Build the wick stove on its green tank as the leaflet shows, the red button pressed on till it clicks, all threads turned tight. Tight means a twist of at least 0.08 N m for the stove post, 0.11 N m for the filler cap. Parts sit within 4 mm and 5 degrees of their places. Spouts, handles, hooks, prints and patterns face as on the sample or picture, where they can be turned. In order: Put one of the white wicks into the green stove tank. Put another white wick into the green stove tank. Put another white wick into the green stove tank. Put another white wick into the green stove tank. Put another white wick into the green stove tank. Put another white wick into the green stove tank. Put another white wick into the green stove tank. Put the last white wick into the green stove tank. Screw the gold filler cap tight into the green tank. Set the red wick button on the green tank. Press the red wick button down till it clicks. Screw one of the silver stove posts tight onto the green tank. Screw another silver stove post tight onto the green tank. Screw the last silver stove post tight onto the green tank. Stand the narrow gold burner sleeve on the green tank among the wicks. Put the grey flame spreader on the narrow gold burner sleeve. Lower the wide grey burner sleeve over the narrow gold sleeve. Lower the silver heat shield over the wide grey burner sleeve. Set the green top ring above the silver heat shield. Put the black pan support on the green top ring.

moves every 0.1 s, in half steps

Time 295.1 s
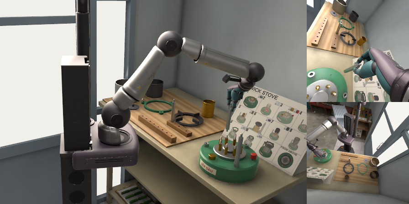C522 R598638589499600505480495598003t515534624i516560625m507545563r490543556l478542551e522568560

R599500401500466500500
R587512413500468500500
R560524436500476500500
R534532462500484498500
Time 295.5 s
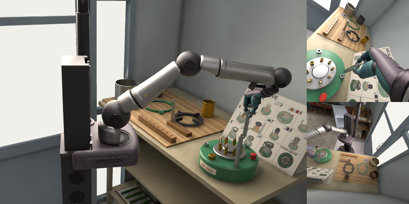C522 R612639575498600505463495593003t515534624i516560625m507545563r490543556l478542551e540585554

R514526482
R503516495500496498500
R500506498
hold
